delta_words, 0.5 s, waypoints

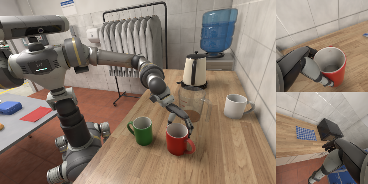R -395 -38 404, 0 100 0, 35 0 -94, 81, tips 13 -10 103, 18 89 104, 3 90 105, -11 90 102, -24 88 86. L 111 400 390, -16 89 -42, -92 2 39, 62, tips 13 1 106, 17 -77 106, 3 -70 105, -10 -70 102, -23 -72 92. Camera 462, -5 46 89, 99 12 0

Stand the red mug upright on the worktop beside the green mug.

R right 0 L left 1 up 1 near 1 open 3t501502500i500499500m500498500r500498500l500498500
